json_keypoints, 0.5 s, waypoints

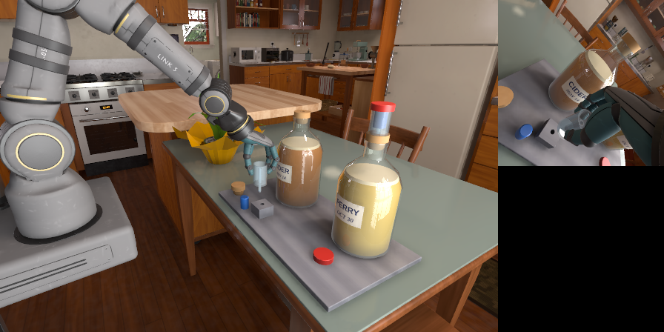R 490 -73 138, 0 0 -100, 99 -17 0, 29, tips 13 17 105, 18 58 105, 3 59 105. Base. Camera 116 -607 423, 50 78 -39, 84 -54 -1
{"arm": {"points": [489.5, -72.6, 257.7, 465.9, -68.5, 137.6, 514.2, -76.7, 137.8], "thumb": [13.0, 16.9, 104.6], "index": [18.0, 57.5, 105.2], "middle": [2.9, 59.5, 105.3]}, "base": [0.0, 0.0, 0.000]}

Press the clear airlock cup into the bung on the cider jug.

{"arm": {"points": [529.4, -65.8, 393.4, 513.0, -63.0, 273.4, 546.2, -67.8, 273.4], "thumb": [12.9, 28.3, 102.6], "index": [17.9, 52.3, 103.8], "middle": [3.7, 54.6, 103.5]}, "base": [-0.1, -0.1, 0.000]}
